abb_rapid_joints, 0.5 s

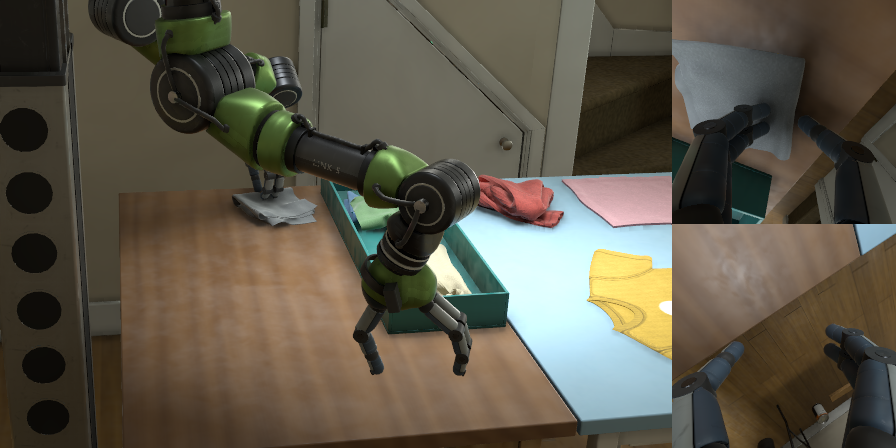R joints 43 1 84 -3 -112 -21, 363 -451 121, 27 1 -96, 88 -42 24, 90, tips 0 -54 146, 12 53 147, -12 52 147. L joints 28 -15 83 -39 -69 -82, 273 383 30, 2 -6 -100, -36 93 -7, 30, tips 0 24 146, 12 -23 147, -12 -23 147. Torso joints 811. Base. Camera 34 -1543 788, 18 90 -39, 98 -18 4
T_ROB_R: MoveAbsJ [42.6,1.4,84.0,-2.5,-111.8,-20.9], vmax, fine, tool0;
T_ROB_R: g_MoveTo 89.8;
T_ROB_R: Set_thumb [0.0,-54.2,145.7];
T_ROB_R: Set_index [11.5,53.1,147.2];
T_ROB_R: Set_middle [-11.5,52.5,146.9];
T_ROB_L: MoveAbsJ [27.6,-15.4,83.3,-38.9,-68.7,-81.5], vmax, fine, tool0;
T_ROB_L: g_MoveTo 30.4;
T_ROB_L: Set_thumb [0.0,24.5,145.9];
T_ROB_L: Set_index [11.5,-23.0,146.6];
T_ROB_L: Set_middle [-11.5,-23.1,146.5];
Set_torso [810.8];
Set_base [0.0,0.0,0.0];

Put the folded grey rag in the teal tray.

T_ROB_R: g_MoveTo 90.3;
T_ROB_R: Set_thumb [0.0,-53.6,145.5];
T_ROB_R: Set_index [11.5,53.5,147.2];
T_ROB_R: Set_middle [-11.5,52.2,146.7];
T_ROB_L: MoveAbsJ [26.9,-14.3,79.6,-39.5,-67.1,-79.2], vmax, fine, tool0;
T_ROB_L: g_MoveTo 30.5;
T_ROB_L: Set_thumb [0.0,24.7,146.0];
T_ROB_L: Set_index [11.5,-23.4,146.7];
T_ROB_L: Set_middle [-11.5,-23.1,146.7];
Set_base [0.2,0.0,0.0];
